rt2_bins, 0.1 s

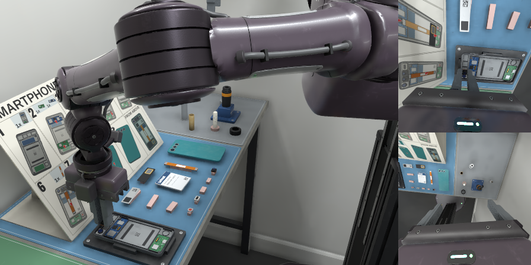R 365 -276 379, 0 0 -100, 0 -100 0, 110. L 520 218 45, 0 0 -100, -98 19 0, 11. Base. Camera 234 730 548, 15 -86 -48, -99 -17 -1

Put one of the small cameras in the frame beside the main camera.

0 128 128 128 128 128 128 0 128 128 127 128 128 127 235 128 128 128
